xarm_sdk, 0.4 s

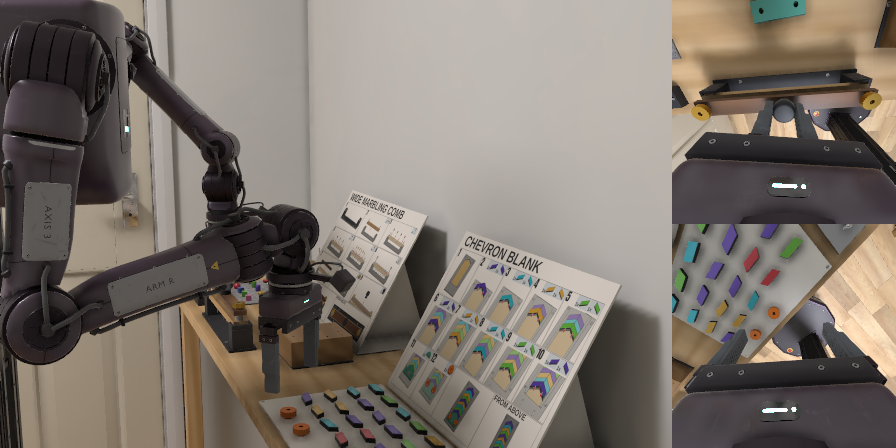R 361 -105 112, 0 0 -100, -57 -82 0, 110. L 288 484 107, 0 0 -100, 0 -100 0, 30. Base. Camera 229 -1284 531, 16 97 -17, 99 -17 -1
right.set_servo_cartesian([360.7, -104.7, 111.7, 179.9, 0.0, -34.4])
right.set_gripper_position(850)
left.set_servo_cartesian([288.3, 483.7, 106.8, 179.9, -0.2, 0.0])
left.set_gripper_position(232)
base.move(0.0, 0.0, 0.0)

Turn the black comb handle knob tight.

right.set_servo_cartesian([360.6, -104.6, 111.8, 179.9, 0.0, -34.4])
left.set_servo_cartesian([287.7, 483.9, 106.6, 180.3, 0.1, -53.3])
left.set_gripper_position(1)
